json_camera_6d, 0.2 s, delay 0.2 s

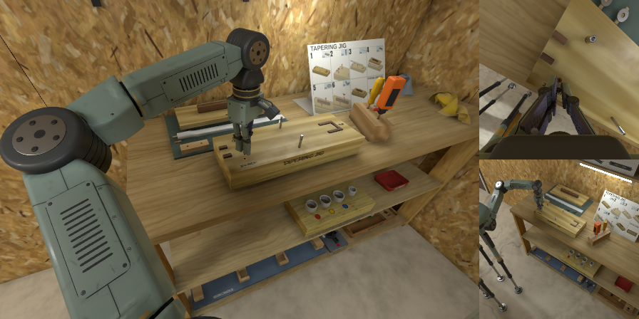R 15 -39 582, 0 76 66, 58 -54 62, 7. Base. Camera 475, 0 -75 -66
{"arm": {"position": [0.015, -0.039, 0.582], "rotation": [-0.817, -0.378, 0.435, 0.576, -0.535, 0.617], "gripper": 0.007}, "base": [0.000, 0.000, 0.000]}

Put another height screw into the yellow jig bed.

{"arm": {"position": [0.016, -0.032, 0.589], "rotation": [-0.817, -0.378, 0.435, 0.576, -0.535, 0.617], "gripper": 0.000}, "base": [0.000, 0.000, 0.000]}
